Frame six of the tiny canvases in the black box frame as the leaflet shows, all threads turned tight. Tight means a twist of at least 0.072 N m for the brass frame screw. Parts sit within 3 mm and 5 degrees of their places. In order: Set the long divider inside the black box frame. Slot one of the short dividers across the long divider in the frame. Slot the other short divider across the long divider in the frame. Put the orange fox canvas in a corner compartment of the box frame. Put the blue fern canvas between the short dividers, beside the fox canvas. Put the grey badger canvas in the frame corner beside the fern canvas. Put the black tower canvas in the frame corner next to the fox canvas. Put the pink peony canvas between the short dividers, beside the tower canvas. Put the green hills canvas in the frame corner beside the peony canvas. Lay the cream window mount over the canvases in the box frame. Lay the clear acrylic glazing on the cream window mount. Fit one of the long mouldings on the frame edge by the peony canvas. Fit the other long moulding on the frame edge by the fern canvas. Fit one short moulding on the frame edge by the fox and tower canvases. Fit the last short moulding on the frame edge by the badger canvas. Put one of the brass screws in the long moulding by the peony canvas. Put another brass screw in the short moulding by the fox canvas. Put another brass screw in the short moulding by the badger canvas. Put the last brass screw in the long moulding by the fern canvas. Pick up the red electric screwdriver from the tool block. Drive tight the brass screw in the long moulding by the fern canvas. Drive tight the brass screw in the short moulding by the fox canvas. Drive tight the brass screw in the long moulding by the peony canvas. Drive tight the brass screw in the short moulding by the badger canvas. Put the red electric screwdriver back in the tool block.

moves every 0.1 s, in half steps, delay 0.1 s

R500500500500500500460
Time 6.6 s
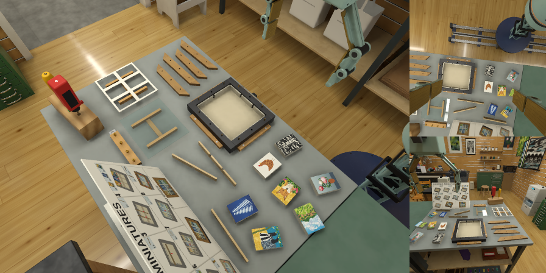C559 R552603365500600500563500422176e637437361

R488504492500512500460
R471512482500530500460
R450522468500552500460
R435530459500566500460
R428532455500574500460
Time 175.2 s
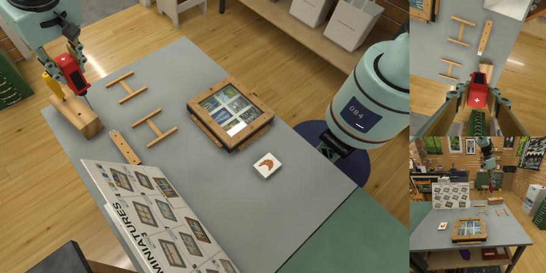C559 R413623373478596518434499425041e542520384

R620500497
R620502497
R618500498
R616500498
R618502498
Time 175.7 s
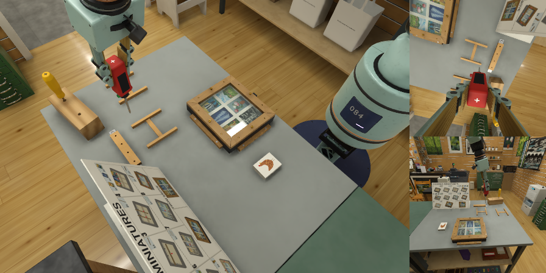C559 R444623373478596517434498425041e564495385

R618502498
R618502498
R616500498
R616502498
R616502498
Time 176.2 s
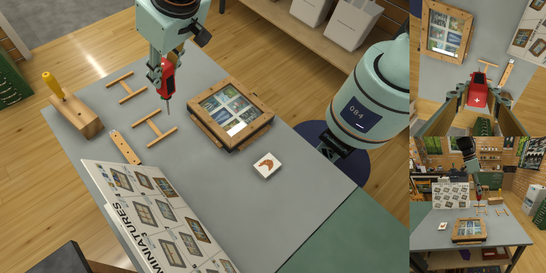C559 R474624372478596517434498425041e585479387

R616502498
R608504498
R585510497
R555514500
R525510501
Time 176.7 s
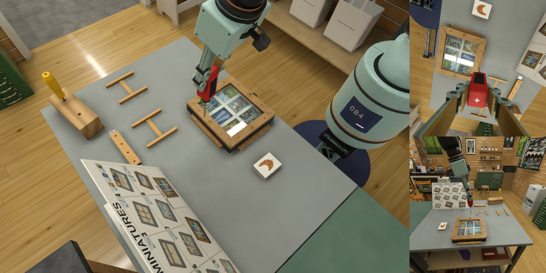C559 R501626371478596517434499425041e604469388

hold
hold
hold
hold
hold
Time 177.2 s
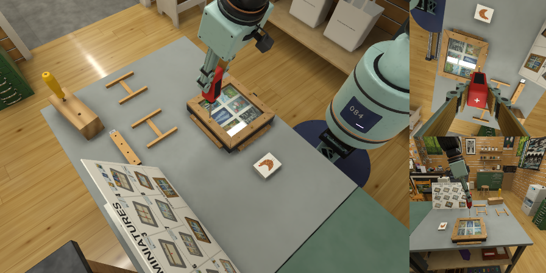C559 R503627372481597517434500425041e604469388

R500512500
R502526500
R500530500
R500522500
R500510500
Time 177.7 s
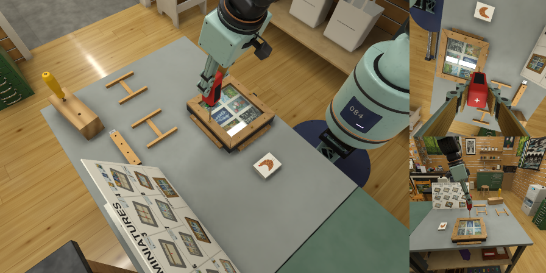C559 R503632372481596518434501425041e601471387

hold
hold
hold
hold
R500512500
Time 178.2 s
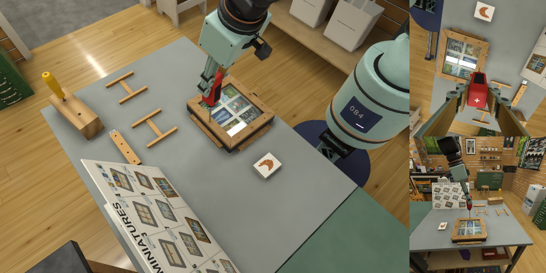C559 R503632372481596518434501425041e601471387

hold
R500514500
hold
hold
hold
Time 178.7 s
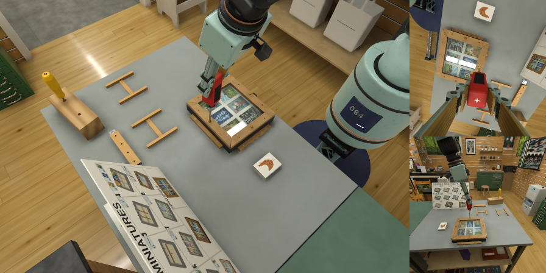C559 R503632372481596518434501425041e601471387

hold
hold
hold
R500514502
hold
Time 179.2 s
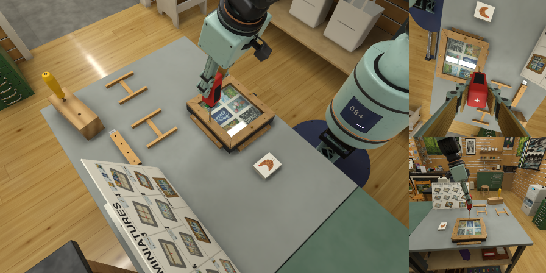C559 R503632372481596518434501425041e601471387

hold
hold
hold
R500514500
hold
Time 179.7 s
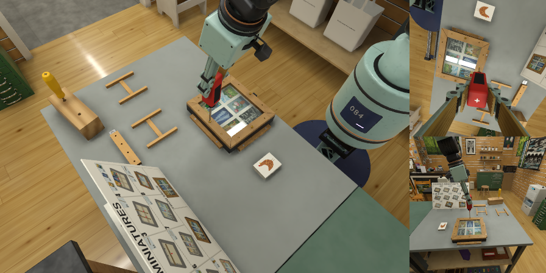C559 R503633372480596518434500425041e601471387

hold
hold
hold
hold
hold
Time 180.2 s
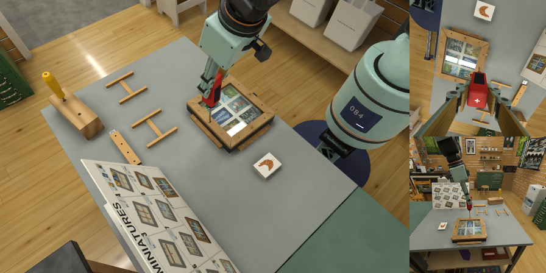C559 R503633372480596518434500425041e601471387

hold
hold
hold
hold
hold
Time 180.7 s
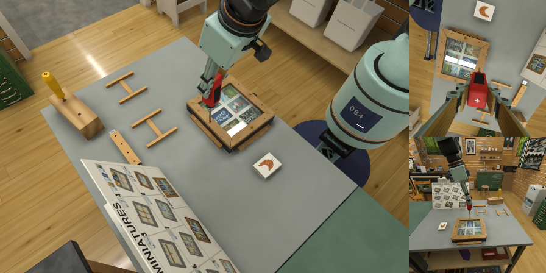C559 R503633372480596518434500425041e600471387

hold
hold
hold
hold
hold
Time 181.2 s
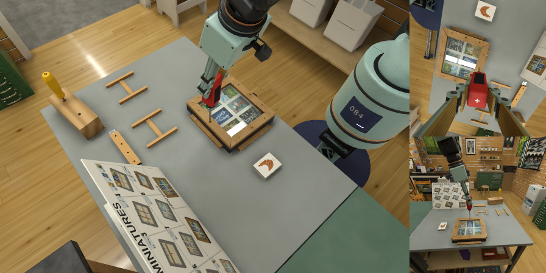C559 R503633372480596517436500423041e601471387

R502506500
R502502500
R502500502
hold
R500500500500496500500
R500500500500490500500
R500494500500490500500
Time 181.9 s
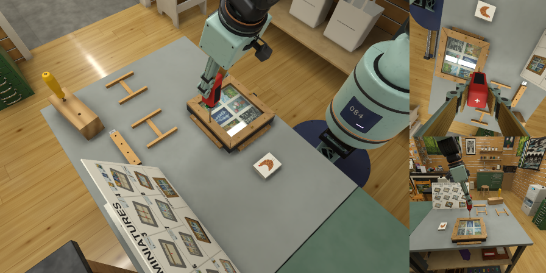C559 R503633372480596517436500423041e601471387

R500490500
R500490500
hold
hold
hold
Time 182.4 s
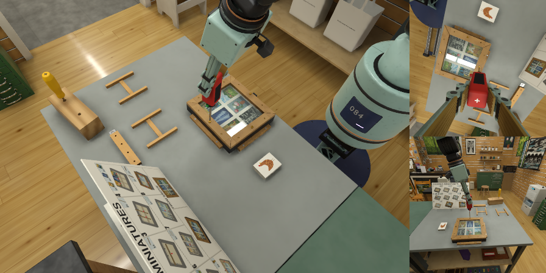C559 R503632372479596516440500420041e602470388

R504476499
R512456497500502498500
R542458495
R572482490500504500500
R593496487500506502500
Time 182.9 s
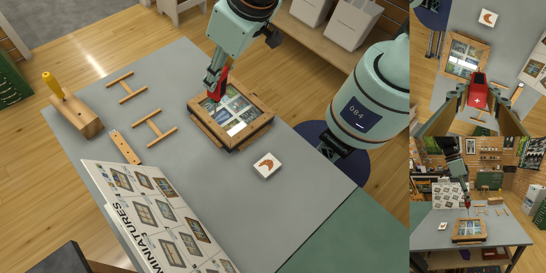C559 R508626371480597516439500421041e607467389

R601496485500506498500
R599498484501506494500
R595500485501506494500
R575506489
R550512495499504496500
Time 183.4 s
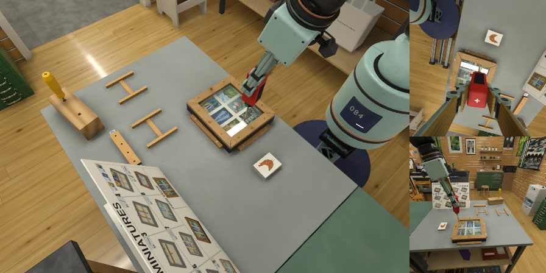C559 R533626367479596518435500424041e624461390

R524510497
R508504498
hold
hold
hold
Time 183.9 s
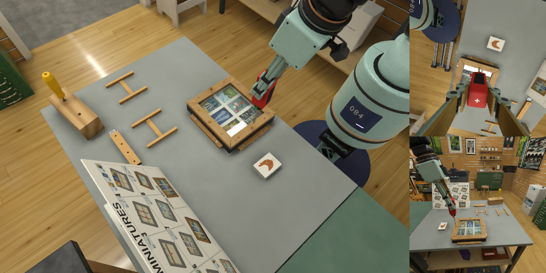C559 R538627367481597518434501425041e627461390

hold
R500512498
R498526498
R498530498
R500520498
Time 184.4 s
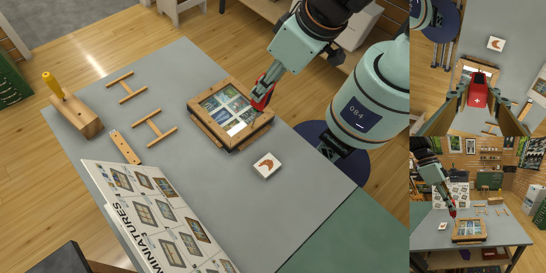C559 R538631366481596518434501425041e624461388

R502510500
R500510500
hold
R500510502498500498500
hold
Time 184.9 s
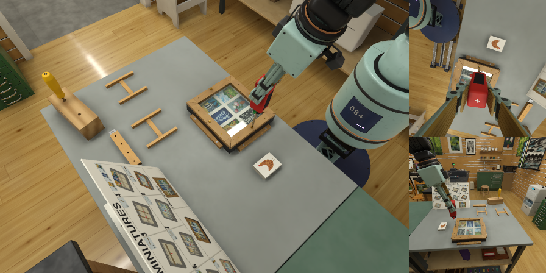C559 R538632366480596518434501425041e623462388

hold
hold
hold
hold
hold
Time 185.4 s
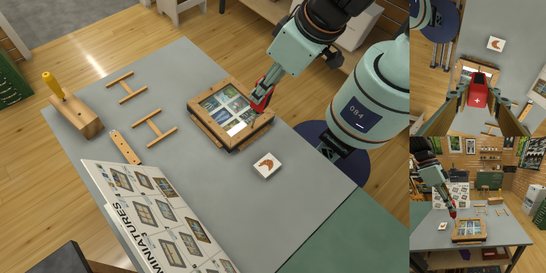C559 R538632366481597518434500425041e623462388

R500510500
hold
R498510500
hold
R500510500
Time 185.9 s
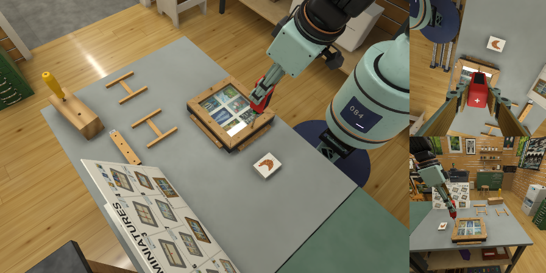C559 R538633366481597518434501425041e623462388

hold
R500510500
hold
R500510500
hold
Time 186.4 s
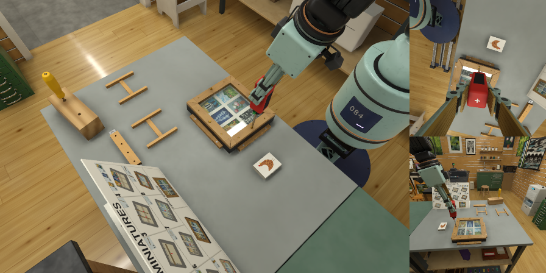C559 R538633366481597518434501425041e622462388

R500510502
hold
R500510500
R500510500
hold
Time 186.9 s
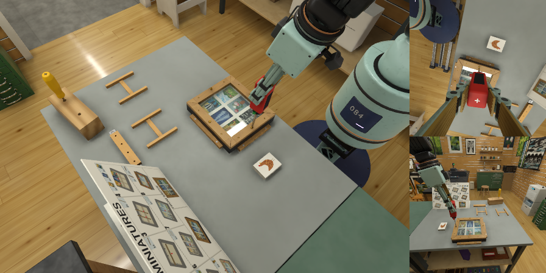C559 R538633366481597517434500425041e622462388

R500510500
hold
hold
R500510500
hold
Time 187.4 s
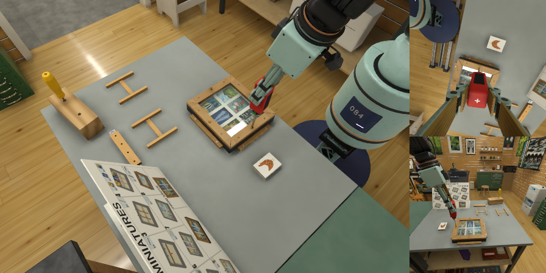C559 R538633366480596517434500425041e622462388

hold
hold
hold
hold
hold
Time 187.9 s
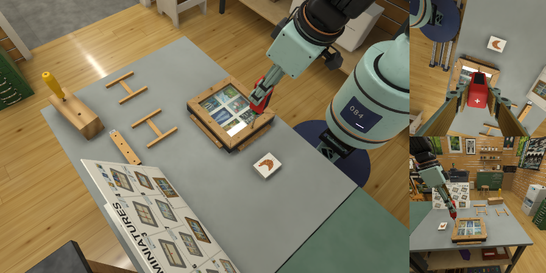C559 R538633366480596517435500424041e622462388

hold
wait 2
R500506500
R500502500
hold
R500500502500502500500
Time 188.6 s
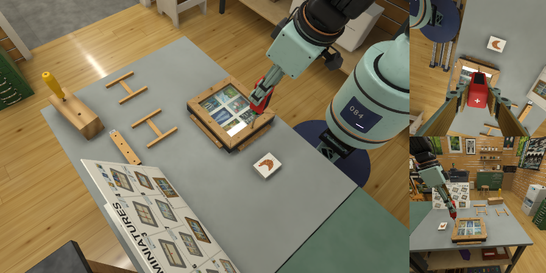C559 R538633366481597517435500424041e622462387

R500500500500494500500
R500500500500488500500
R500496500
R502490500
R502490500
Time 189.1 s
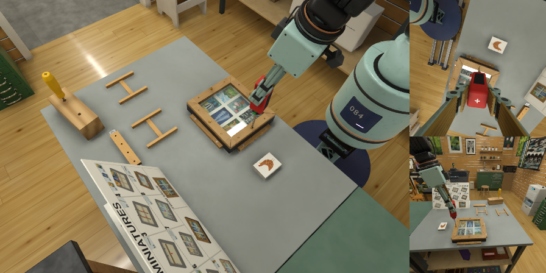C559 R538633366480597516439500421041e623462388

hold
hold
R500498500
R500494500
R500476502
R500458510
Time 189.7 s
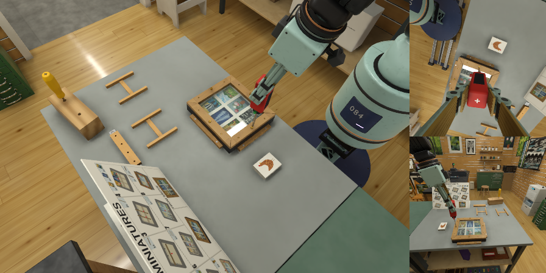C559 R538632366480597516439500421041e624462389

R503460540
R504480571500504500500
R503494594500506500500
R505496601502508500500
R507498601
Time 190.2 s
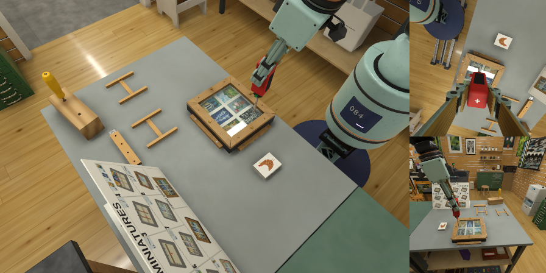C559 R538626379480597515438499422041e631459397

R508500597504506501500
R505506577
R502512553506504501500
R502510526
R502504508504502501500
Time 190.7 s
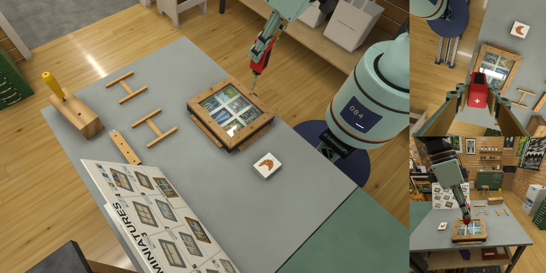C559 R539627400480597515435499424041e633457405

hold
hold
R500498498
hold
hold
hold
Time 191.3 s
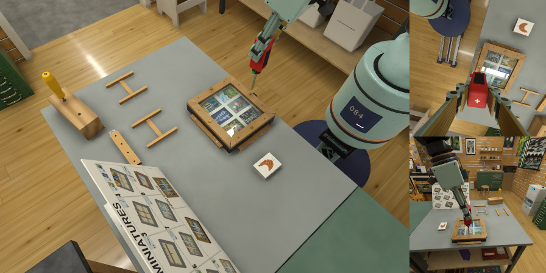C559 R540628401480596518434500425041e633458404

R498512500
R498526500
R498530498
R502522500
R500510500
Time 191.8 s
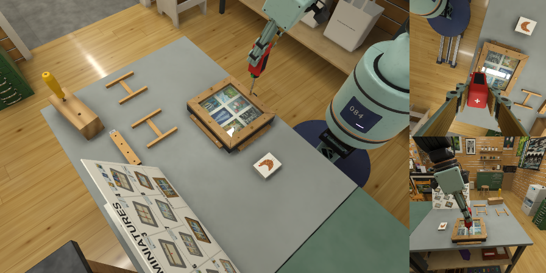C559 R539632401481597518434500425041e628459403

R500510500
hold
hold
hold
hold
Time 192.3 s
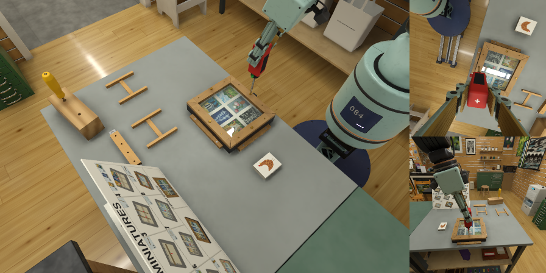C559 R539632401480596518434500425041e628459403

hold
hold
R500512502
hold
hold
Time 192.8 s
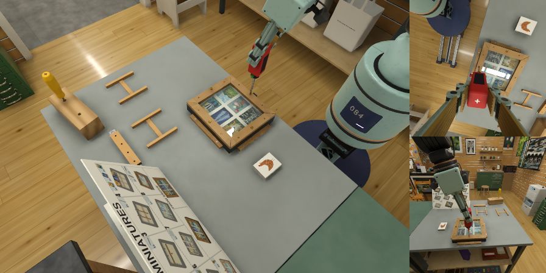C559 R539633401480596518434500425041e628459403

R502512500
hold
hold
hold
hold
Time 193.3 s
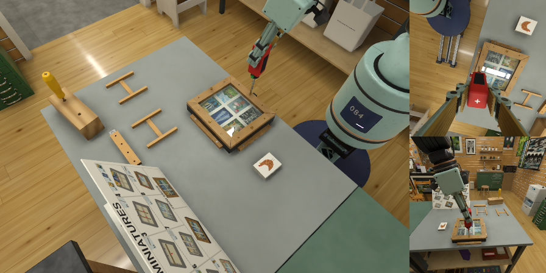C559 R539633401480596518434500425041e628459403

R500512502
hold
hold
R502512500
hold
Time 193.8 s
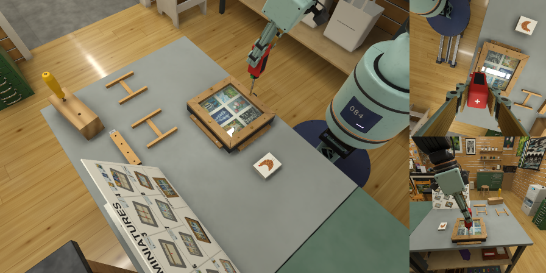C559 R539633401480596518434500425041e627459403

hold
hold
hold
hold
R500512502
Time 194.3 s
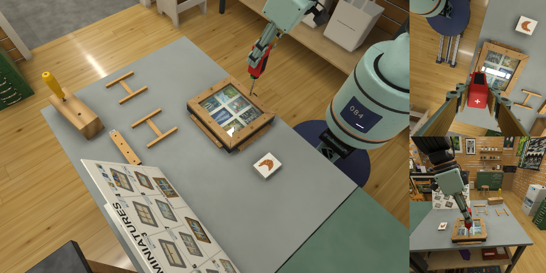C559 R539633401480596518434500425041e627459403

hold
hold
R502510500
hold
hold
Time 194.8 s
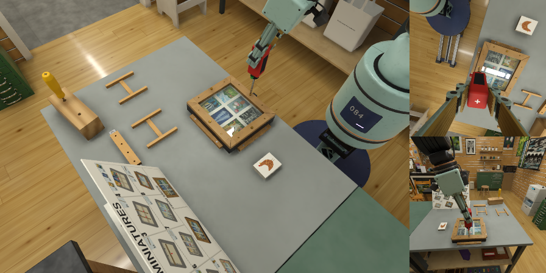C559 R539634401480596518435500424041e627459403

hold
hold
hold
hold
hold
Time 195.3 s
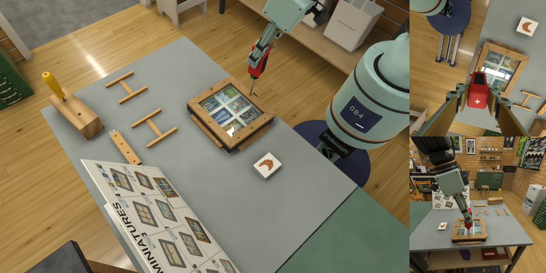C559 R539634401479596517436500423041e627459403

R502506500
R502502500
hold
hold
R500500500500496498500
R500500500500488498500
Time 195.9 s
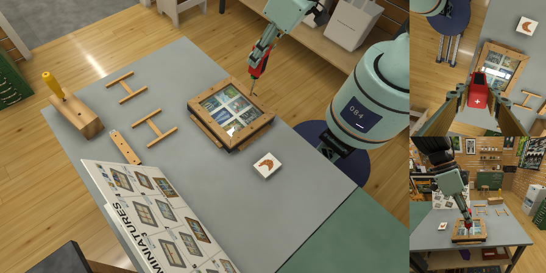C559 R539634401480596518435500424041e627459403

R500496500
R502490502
R500490500
hold
hold
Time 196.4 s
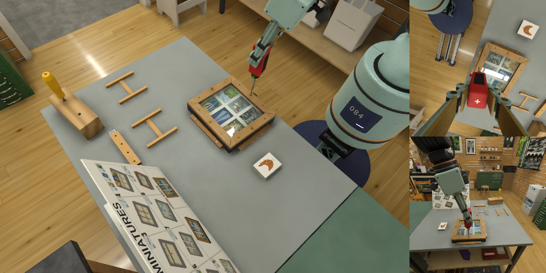C559 R540632401479596516439500421041e629459404

hold
R498476500
R490456502
R464458506500502500500
R429482512500504500500
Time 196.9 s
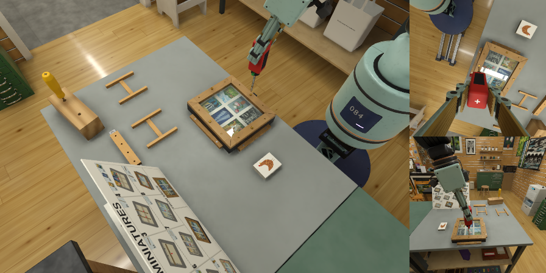C559 R539628401480597516439500421041e632458404

R407498515500506500500
R401498516500506502500
R401496516501504506500
R405500516501504506500
R425506513
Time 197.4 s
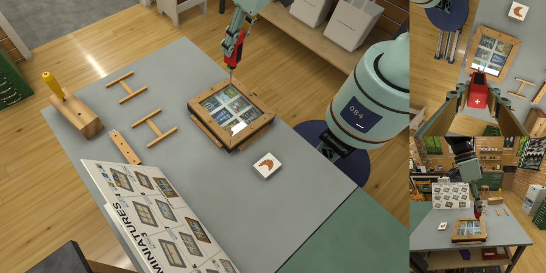C559 R516626405482597516436501423041e617462405

R448512508501502506500
R474508504501502506500
hold
hold
hold
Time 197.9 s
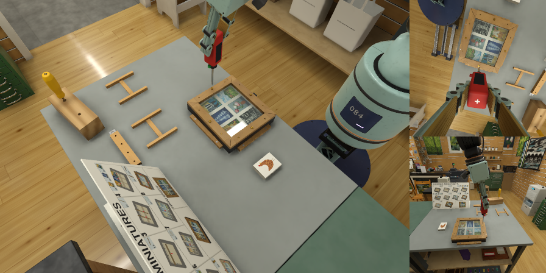C559 R505628407481597517434500425041e607466404

hold
hold
R500512500
R500526502
R498532502
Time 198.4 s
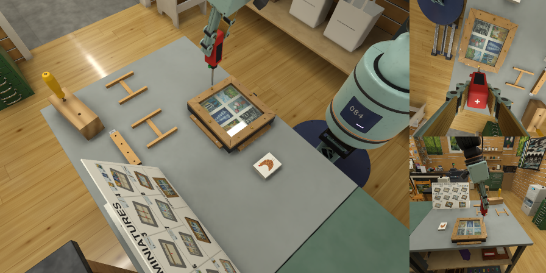C559 R505628407480597517434500425041e607466404

R500522500
R500510498
hold
R500510500
hold
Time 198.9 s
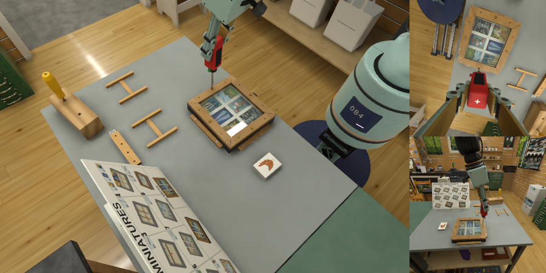C559 R505632407480596518434500425041e604467404

hold
R500510500
hold
hold
R500512500
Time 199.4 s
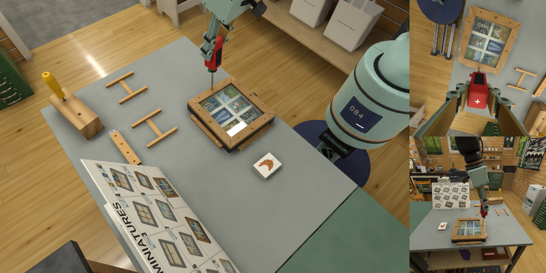C559 R505633407480596517434500425041e604467404

hold
R500512500
hold
R500512500
hold
